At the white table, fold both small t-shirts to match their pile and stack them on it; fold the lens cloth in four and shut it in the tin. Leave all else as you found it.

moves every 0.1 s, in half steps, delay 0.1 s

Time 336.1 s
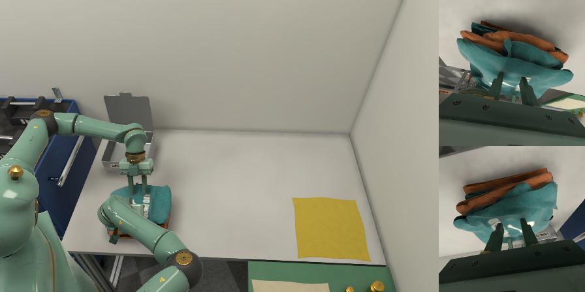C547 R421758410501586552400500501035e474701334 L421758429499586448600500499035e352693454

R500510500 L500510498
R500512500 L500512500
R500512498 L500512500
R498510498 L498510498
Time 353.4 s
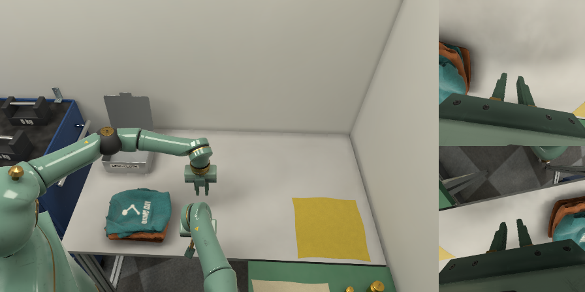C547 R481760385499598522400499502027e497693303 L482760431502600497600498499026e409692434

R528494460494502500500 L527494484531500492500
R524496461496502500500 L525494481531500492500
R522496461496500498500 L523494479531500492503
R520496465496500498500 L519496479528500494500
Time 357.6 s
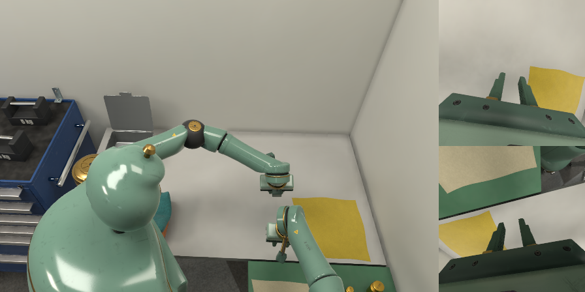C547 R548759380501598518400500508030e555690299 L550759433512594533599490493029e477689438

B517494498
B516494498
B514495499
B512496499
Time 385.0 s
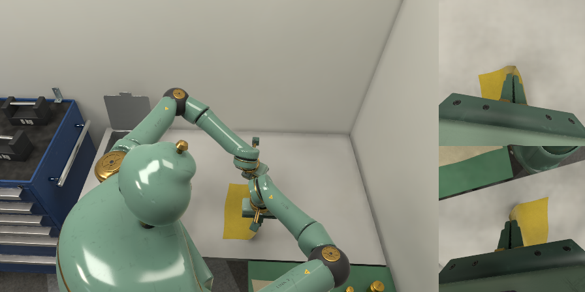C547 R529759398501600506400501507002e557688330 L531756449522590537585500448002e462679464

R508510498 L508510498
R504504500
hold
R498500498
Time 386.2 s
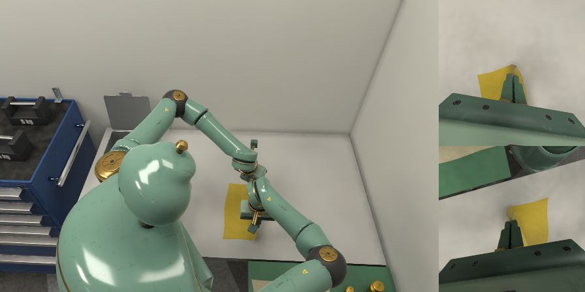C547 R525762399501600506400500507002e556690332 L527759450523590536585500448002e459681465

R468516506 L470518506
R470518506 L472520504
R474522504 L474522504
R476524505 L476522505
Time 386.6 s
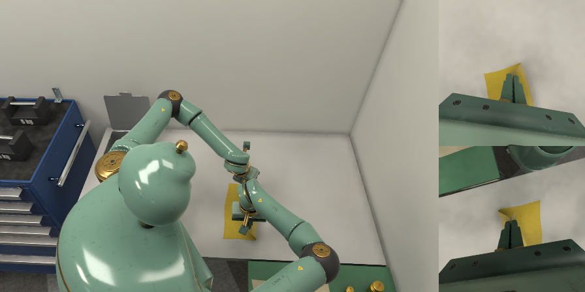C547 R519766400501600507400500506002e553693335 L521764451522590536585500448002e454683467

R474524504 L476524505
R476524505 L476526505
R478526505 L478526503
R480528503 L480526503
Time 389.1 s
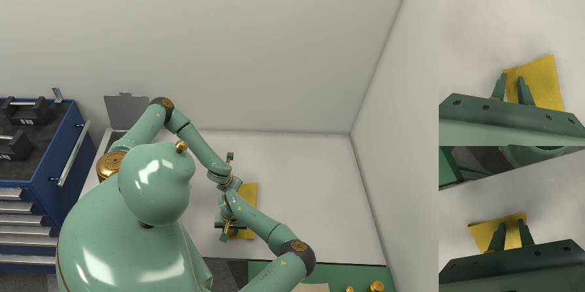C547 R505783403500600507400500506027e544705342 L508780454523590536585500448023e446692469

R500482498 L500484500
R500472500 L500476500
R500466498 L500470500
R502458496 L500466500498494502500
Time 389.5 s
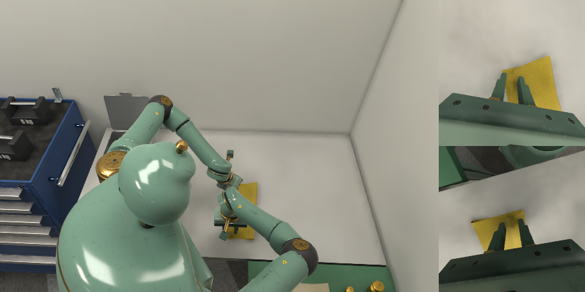C547 R505777402500600507400500506027e545701342 L508775454523590536585500448023e445689470

R504452492500496500503 L502466498496486504503
R507454486500492500500 L506470498494476504500
R509460481498492500500e517480483 L508474498492468506500
R511462481498490500500e519480481 L506478496492464506500
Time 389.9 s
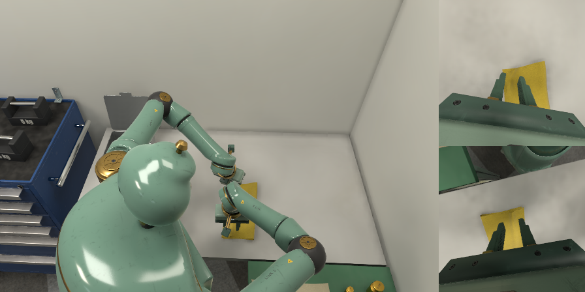C547 R507767400500600507400500502030e549695340 L509769454514593535593500462026e447685469

R511466479500490500503 L508482496492464504504
R511468477500488500500 L508488498490464501500
R511468477498488500500 L508492496490466499500
R511468477498488500500 L506494496490466497500
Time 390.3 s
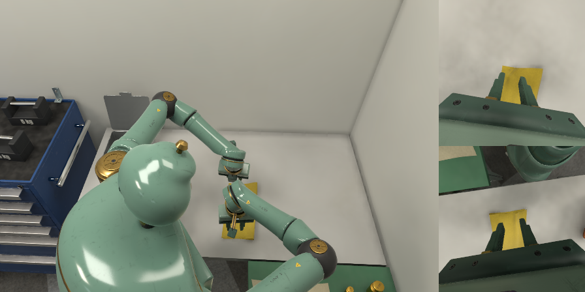C547 R510760395500600507400500493033e553690335 L511766453504595530599500489030e451685468

R513470479500488502504 L506496498492466496500
R513470479500488502500 L506498498492464496500
R511472481500488500500 L506498496490464495503
R511472481498488500500 L506498496492466496500
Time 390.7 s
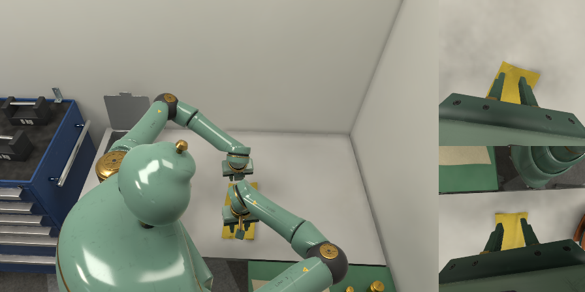C547 R512754391498600507401500484037e557685331 L513766453500597524599497515033e451687468

R511472481498488500504 L506498496492466496500
R511474479500490500500 L508496496492464496500
R511476481500490500500 L506498496492464496503
R511476483498488500500 L508498496494466496500
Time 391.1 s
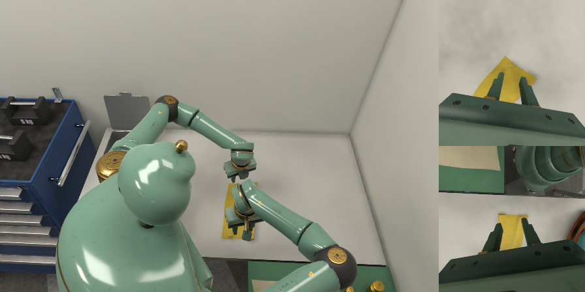C547 R515748387498600507403500476041e559681326 L514765452497598518591495541036e452689468

R511476483498488500504 L506498496494466496500
R511478483500488500500 L506498496492464496500
R511478481500488500500 L506498496492464496500
R511480483500490500500 L504498496494466496500
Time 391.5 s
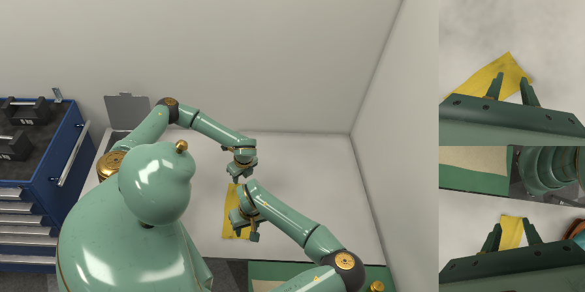C547 R518743383498600506406500467045e561677322 L516765451496599512577495564036e452691467

R509482483498490500503 L504498496496466496503
R509484483498488500500 L506500498494464496500
R511484485500488500500 L506500498494464496500
R511486485500490500500 L504500498496464496500
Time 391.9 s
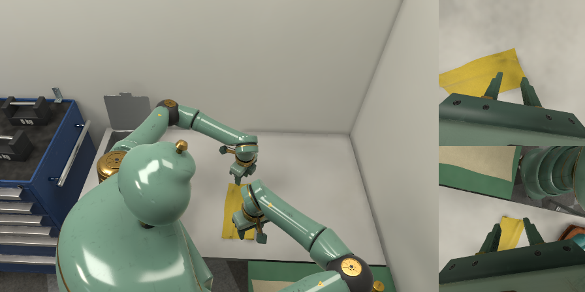C547 R520740379497600506409500459048e563674318 L517765451496600507557496582039e452694467

R509486485498490500504 L504498496496464496500
R509488485498488500500 L504498496494466496500
R509490486500488500500 L504498498494466496500
R509492486500490500500 L504498498496466496500
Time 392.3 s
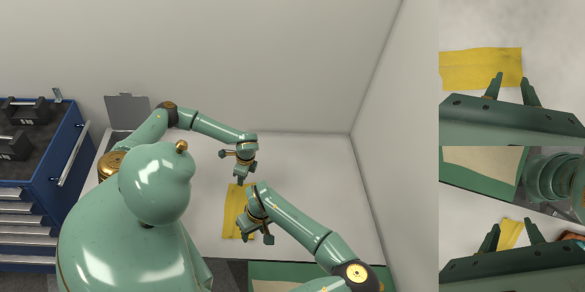C547 R522737376497600505413500451052e563671314 L518765450498600502533498594039e451696467

R509494488500492500503 L504500498498470498500
R507496490500494500500 L502500498498476498500
R504496492498494500500 L502498498498480498500
R502496494 L500498498498484498500
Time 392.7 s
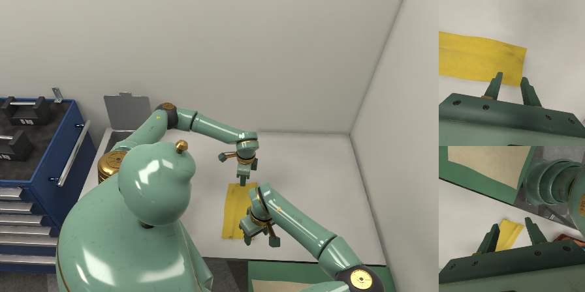C547 R524736374497600504415499447055e564670311 L519765450499600500514500599039e450697467

R502498494500496500500 L500500498498488498500
hold
hold
L500498500
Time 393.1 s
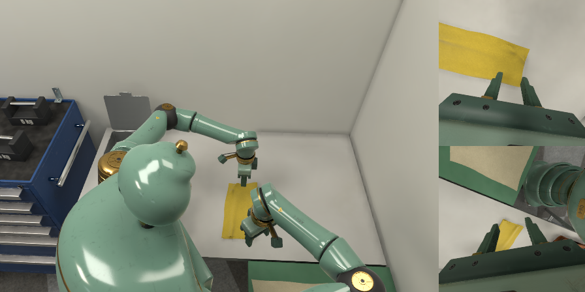C547 R524736374496600504416499445055e564670310 L519765450500600500508500600039e450698467

hold
L500502500
R500498500 L498516502
L496532504502502500500
L496540504502504500500
L496542504
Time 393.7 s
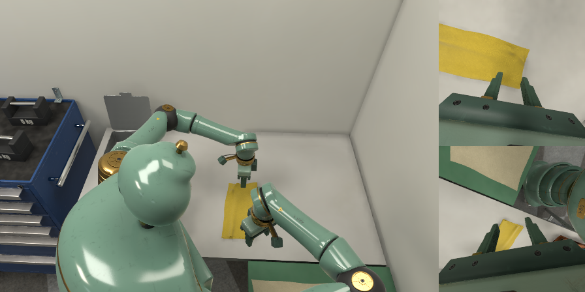C547 R524736374496600504416499445055e564670311 L519770450500600500509500600039e450700466

L496540504500502500500
L496538504500502500500
L498524502500502500500
hold
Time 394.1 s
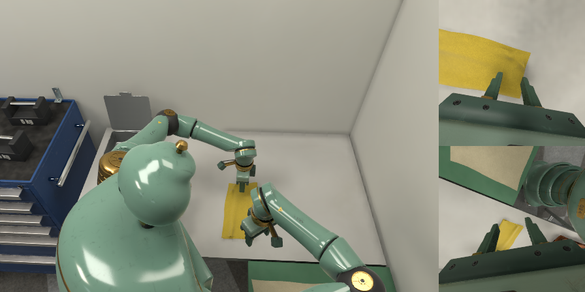C547 R524736374496600504416499445055e564670311 L518778451500600500511500599039e450704465

hold
L498498500
hold
L500502500
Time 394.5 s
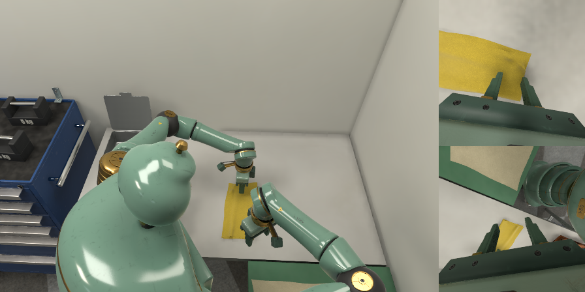C547 R524736374496600504416499445055e564670311 L518779451500600500511500599039e450704465

L500506500
L500506500
L498506498
L498508498
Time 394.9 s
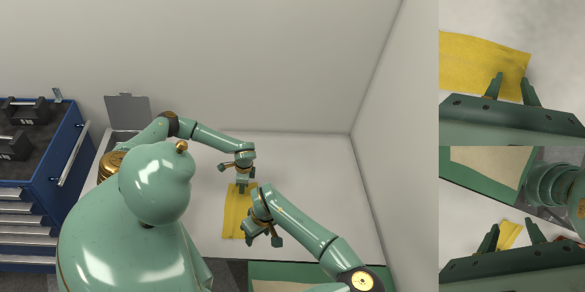C547 R524736374496600504416499445055e564670311 L518780451500600500511500599039e450705465

L498508500
L500506500
L500506498
L500508498
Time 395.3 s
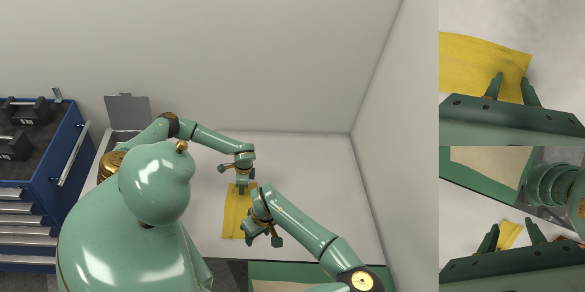C547 R524736374496600504416499445055e564670311 L518782451500600500511500599039e450706465

L498508500
L498508500500500500497
L498508500500500500508
hold
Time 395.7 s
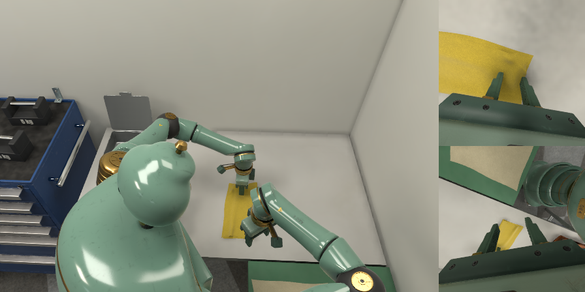C547 R524736374496600504416499445055e564670311 L518782451500600501511499599037e450706465

L498508500500500502497
hold
L498506500
hold
hold
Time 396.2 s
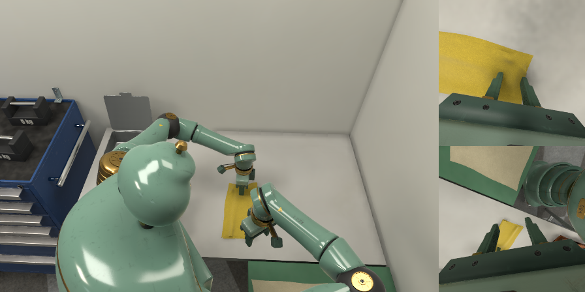C547 R524736374496600504416499445055e564670311 L518782451500600501511500599037e451706465

hold
hold
L498508500
L498508500500500500496
hold
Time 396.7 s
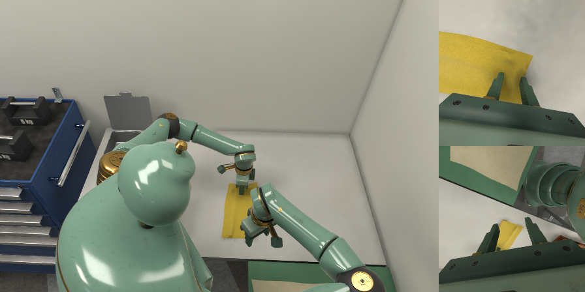C547 R524736374496600504416499445055e564670311 L518782451500600501511499599031e451706465

L498506500500500500496
hold
L498508500500500500496
hold
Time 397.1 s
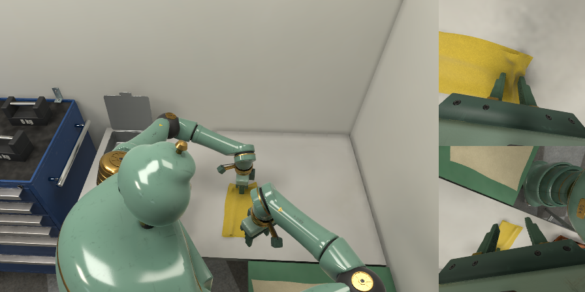C547 R524736374496600504416499445055e564670311 L518782451500600501511499599023e450706465

L498506500500500502496
hold
L498506500500500500496
L498508500
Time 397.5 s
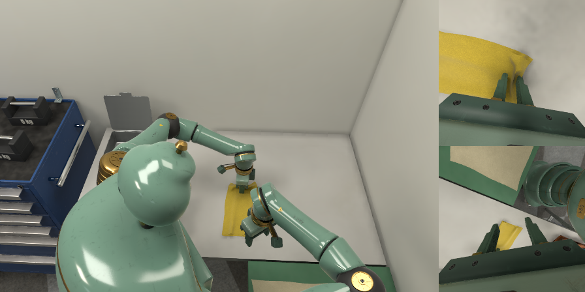C547 R524736374496600504416499445055e564670311 L518782451500600501511499599015e451706465

L498508500498500500496
hold
L498506500500500502496
hold
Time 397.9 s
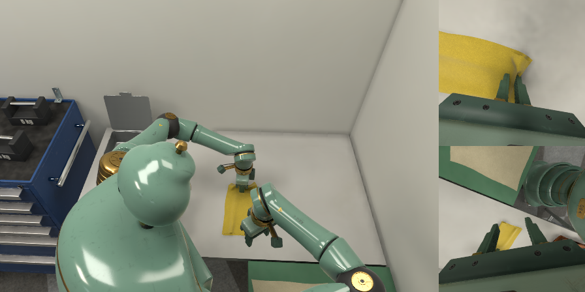C547 R524736374496600504416499445055e564670311 L518782451500600500511500599008e451706465

L498508498500500500497
hold
L498506498
hold
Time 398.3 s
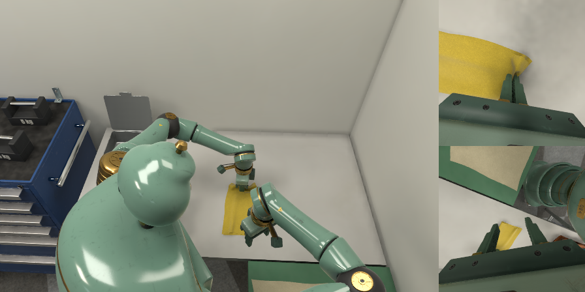C547 R524736374496600504416499445055e564670311 L518782451500600501511499599003e451706465

hold
L498508498500500500490
hold
hold
L498506498
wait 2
L498508498
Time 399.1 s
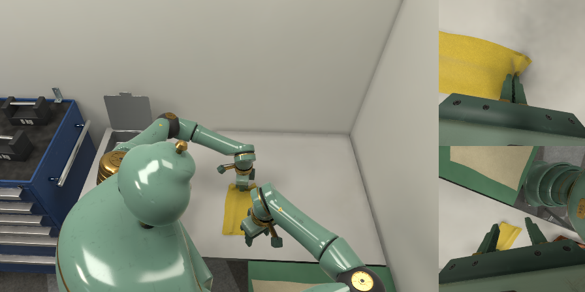C547 R524736374496600504416499445055e564670311 L518782451500600501511499599003e450706465

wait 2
L498500498
L498494498
L498480498498500500500
L498468496
L500462496
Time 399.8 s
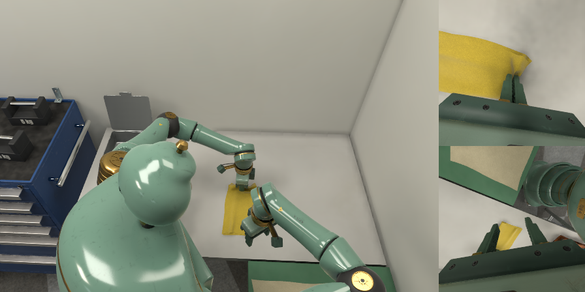C547 R524736374496600504416499445055e564670311 L518779451500600500511500599003e450704465

L500458496498500502500
L500456494
L498456494
L498458494
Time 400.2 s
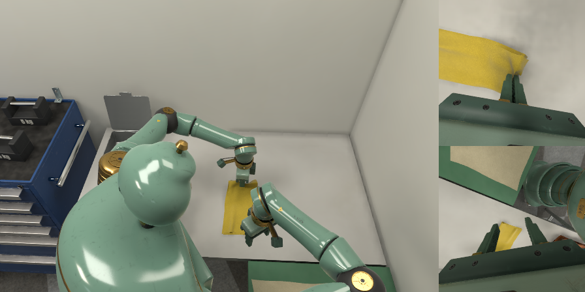C547 R524736374496600504416499445055e564670311 L518770450500600499511501599003e449699467

L498458492
L499458490
L501460490
L499462490
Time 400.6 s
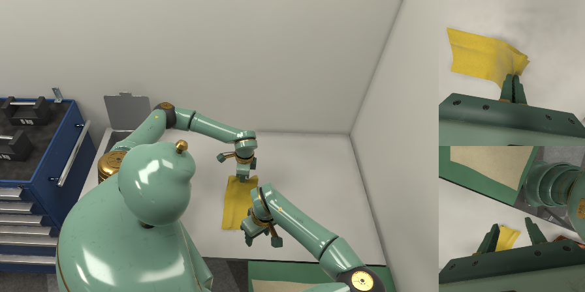C547 R524736374496600504416499445055e564670311 L518762448499600499511501599003e449695468

L499466490
L498474492
L498484494
L500492496
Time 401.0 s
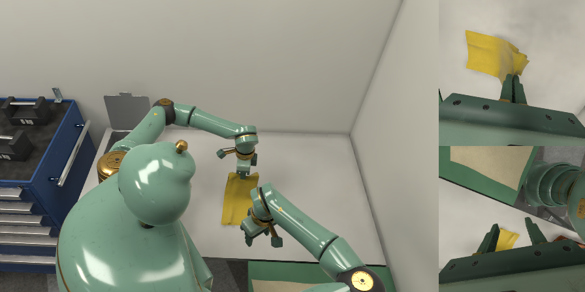C547 R524736374496600504416499445055e564670311 L518755446499600499511501599003e449692468

L500496498
hold
hold
L500492498
L500484496
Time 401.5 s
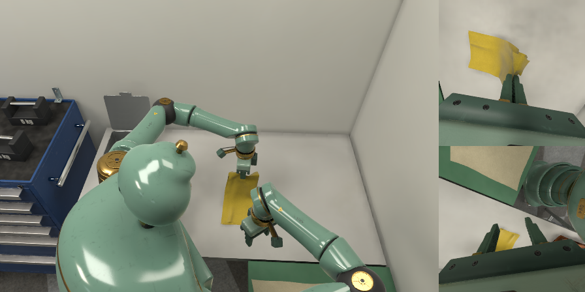C547 R524736374496600504416499445055e564670311 L518754446499600499511501599003e449692468

L498476494502502498500
L498468492
L501460490
L503452488500502500500
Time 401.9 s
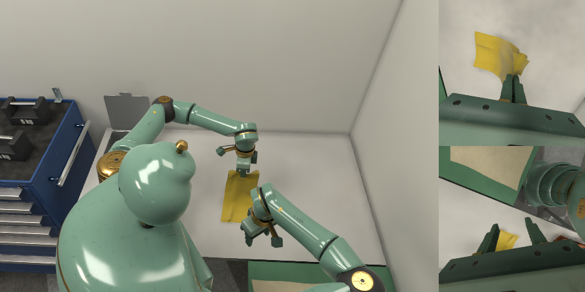C547 R524736374496600504416499445055e564670311 L518749445500600500512500599003e449689468

L503448490500504500500
L504444492500506500500
L506442494502510500500
L508444498502516500500
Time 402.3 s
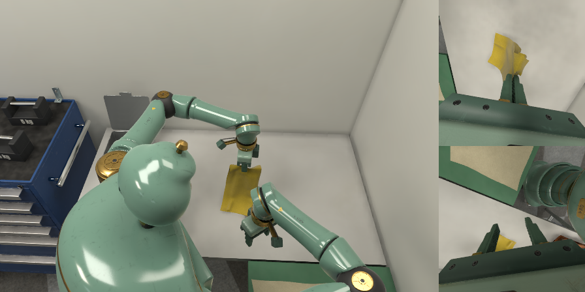C547 R524736374496600504416499445055e564670311 L518737443500600500516500599003e451682468

L512448501500524500500
L514452501500532500500
L514458501500536500500
L514464503500536500500
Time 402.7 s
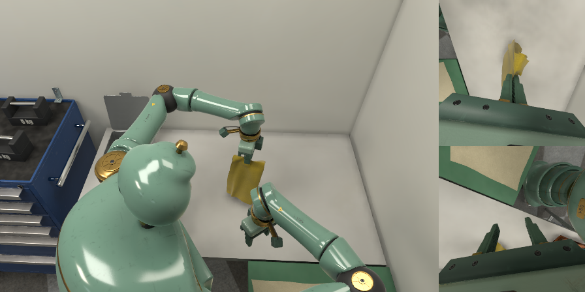C547 R524736374496600504416499445055e564670311 L521726443501600501535499594003e453676467

L514468503500536500500
L514470503500536500500
L516472505502536500500
L516476505502536500500
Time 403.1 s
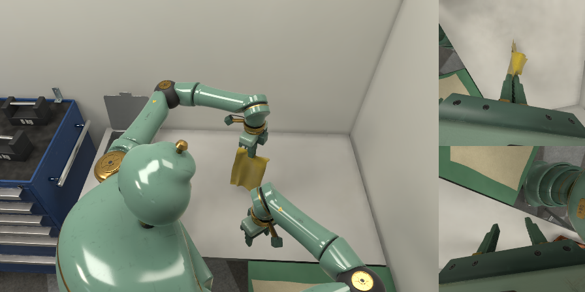C547 R524736374496600504416499445055e564670311 L524720444501600500559500581003e456671466

L516478505500534500500
L514480505500536500500
L512482505500536500500
L514482507500536500500
